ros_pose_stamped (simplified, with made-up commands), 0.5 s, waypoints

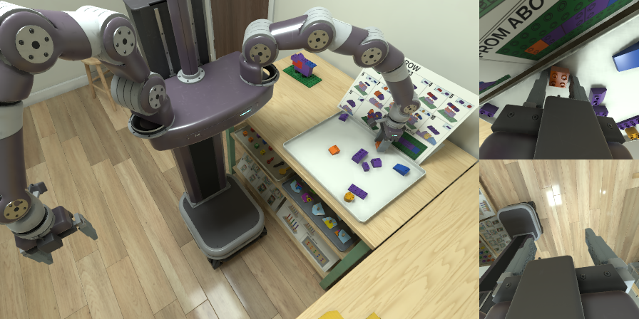R 239 -498 236, 0 0 -100, 0 -100 0, 94. L 380 578 25, -1 0 -100, 75 -66 0, 43. Base. Camera 654 -273 866, -51 32 -80, 55 83 -2
right_pose: {position: {x: 0.2391, y: -0.4983, z: 0.2360}, orientation: {x: -1.000, y: 0.000, z: 0.001, w: 0.000}}
right_gripper: {position: 0.0940}
left_pose: {position: {x: 0.3797, y: 0.5781, z: 0.0248}, orientation: {x: 0.911, y: 0.413, z: -0.005, w: 0.001}}
left_gripper: {position: 0.0429}
base: {forward: 0.0000, left: 0.0000, turn_left: 0.000}

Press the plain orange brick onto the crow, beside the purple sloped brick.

right_pose: {position: {x: 0.2390, y: -0.4984, z: 0.2360}, orientation: {x: -1.000, y: 0.000, z: 0.001, w: 0.000}}
left_pose: {position: {x: 0.3794, y: 0.5775, z: 0.0211}, orientation: {x: 0.909, y: 0.417, z: -0.004, w: 0.000}}
left_gripper: {position: 0.0029}
